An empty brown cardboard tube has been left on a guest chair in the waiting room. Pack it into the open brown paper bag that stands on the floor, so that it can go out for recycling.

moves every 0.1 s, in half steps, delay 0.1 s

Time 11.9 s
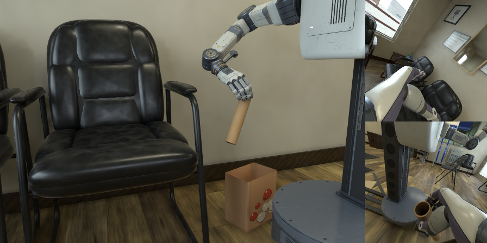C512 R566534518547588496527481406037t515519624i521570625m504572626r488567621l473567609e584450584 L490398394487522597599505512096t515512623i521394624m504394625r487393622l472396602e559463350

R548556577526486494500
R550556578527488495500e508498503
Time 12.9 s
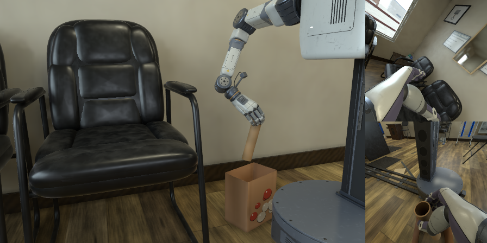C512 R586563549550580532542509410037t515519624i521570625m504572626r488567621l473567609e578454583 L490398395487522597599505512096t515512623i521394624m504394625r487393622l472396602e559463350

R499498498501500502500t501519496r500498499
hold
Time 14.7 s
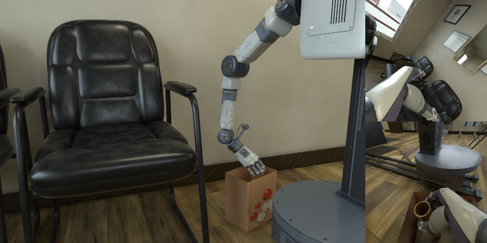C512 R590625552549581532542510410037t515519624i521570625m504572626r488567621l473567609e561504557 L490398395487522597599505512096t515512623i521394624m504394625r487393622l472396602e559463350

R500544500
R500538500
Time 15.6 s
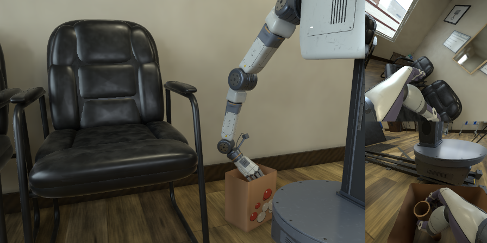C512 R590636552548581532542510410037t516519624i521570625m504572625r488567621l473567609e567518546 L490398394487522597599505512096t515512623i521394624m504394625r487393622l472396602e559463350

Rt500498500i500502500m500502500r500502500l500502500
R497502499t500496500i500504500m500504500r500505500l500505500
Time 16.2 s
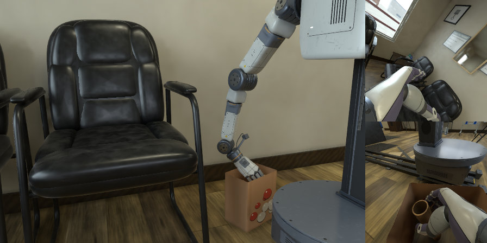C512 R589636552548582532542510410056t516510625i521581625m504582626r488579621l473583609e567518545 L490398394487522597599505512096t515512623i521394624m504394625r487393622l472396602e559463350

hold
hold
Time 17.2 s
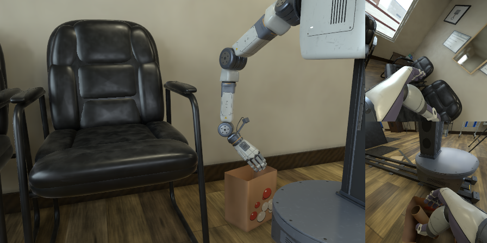C512 R589613553548582532543511410057t515511625i521583625m504583626r488583621l473585610e560496562 L490398395487522597599505512096t515512623i521394624m504394625r487393622l472396602e559463350

R502402499t500480499i500518500m500521500r500521500l500517493
R501408497t500487498l499510495
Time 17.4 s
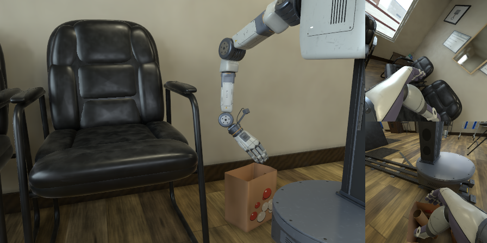C512 R589603553547582532543511410088t515496625i521599626m504599626r488600622l473598605e560485568 L490398395487522597599505512096t515512623i521394624m504394625r487393622l472396602e559463350

R502420499i500504498m500504499r500503500
R500436500
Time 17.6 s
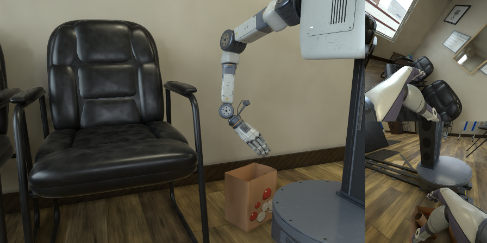C512 R589593552548582532543510410096t515489623i521602626m504605626r488606621l472604602e562476573 L490398394487522597599505512096t515512623i521394624m504394625r487393622l472396602e559463350

R500460500
R500482500
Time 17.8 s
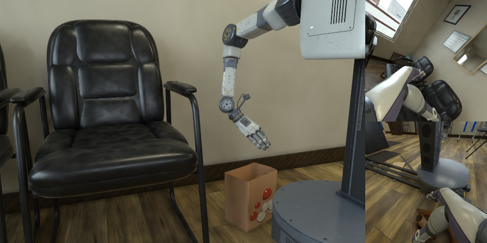C512 R589587553548582532542510410096t515488623i521602626m504606625r488607622l472604602e565470576 L490398394487522597599505512096t515512623i521394624m504394625r487393622l472396602e559463350

hold
hold
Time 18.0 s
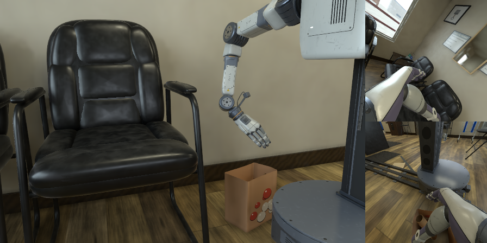C512 R590586553548582532542510410096t515488623i521602626m504606625r488607622l472604602e566469577 L490398394487522597599505512096t515512623i521394624m504394625r487393622l472396602e559463350

hold
hold
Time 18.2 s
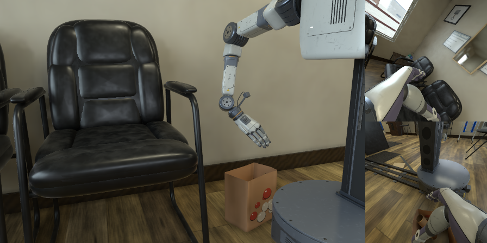C512 R590586553548582532542510410096t515488623i521602626m504606625r488607622l472604602e566469577 L490398395487522597599505512096t515512623i521394624m504394625r487393622l472396602e559463350

hold
hold
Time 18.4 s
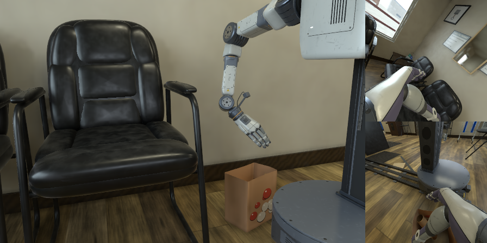C512 R590586553548582532542510410096t515488623i521602626m504606625r488607622l472604602e566469577 L490398394487522597599505512096t515512623i521394624m504394625r487393622l472396602e559463350

hold
hold
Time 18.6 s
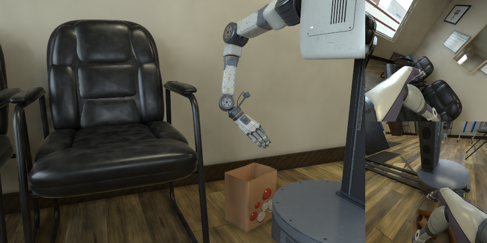C512 R590586553548582532542510410096t515488623i521602626m504606625r488607622l472604602e566469577 L490398394487522597599505512096t515512623i521394624m504394625r487393622l472396602e559463350

hold
hold
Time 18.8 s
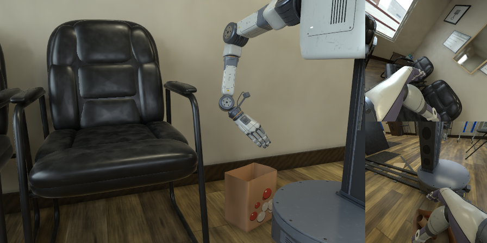C512 R590586553548582532542510410096t515488623i521602626m504606625r488607622l472604602e566469577 L490398394487522597599505512096t515512623i521394624m504394625r487393622l472396602e559463350

hold
hold
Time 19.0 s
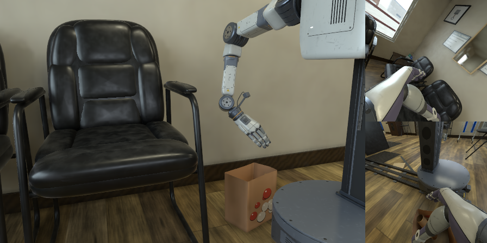C512 R590586553548582532542510410096t515488623i521602626m504606625r488607622l472604602e566469577 L490398394487522597599505512096t515512623i521394624m504394625r487393622l472396602e559463350

hold
hold
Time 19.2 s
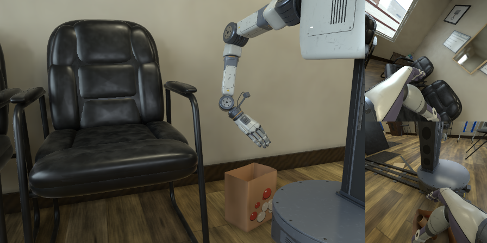C512 R590586553548582532542510410096t515488623i521602626m504606625r488607622l472604602e566469577 L490398394487522597599505512096t515512623i521394624m504394625r487393622l472396602e559463350

hold
hold
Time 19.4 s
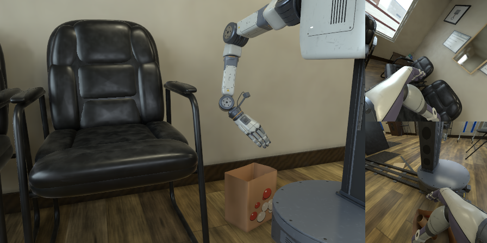C512 R590586553548582532542510410096t515488623i521602626m504606625r488607622l472604602e566469577 L490398394487522597599505512096t515512623i521394624m504394625r487393622l472396602e559463350

done
